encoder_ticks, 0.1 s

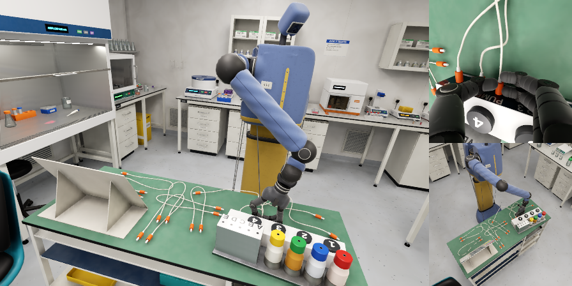R joints 96 -4 -130 83 -68 9 87, 744 54 42, 1 -29 -96, 2 96 -29, 4, tips 0 -16 159, 15 8 161, -15 13 161. Torso joints 907. Base. Camera 1572 50 718, -89 -25 -38, -29 95 6
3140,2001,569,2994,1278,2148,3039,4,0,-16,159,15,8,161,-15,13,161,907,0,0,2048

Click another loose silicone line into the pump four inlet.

3142,2001,571,2996,1276,2149,3039,20,0,-24,159,15,20,159,-15,23,160,908,0,0,2048
